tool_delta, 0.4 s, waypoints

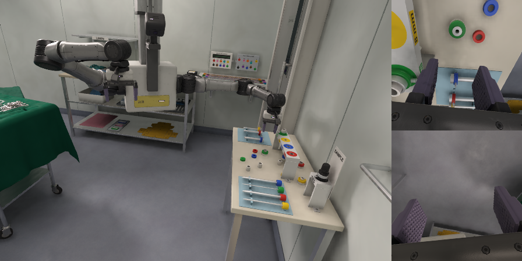R -272 280 850, 0 100 0, -94 0 -33, 94. L 452 510 1143, 1 100 0, -97 0 26, 50. Base. Camera 1464, 3 43 90, 100 -7 0

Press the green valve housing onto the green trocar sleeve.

R500500500 L517498595499501488500 B500500500
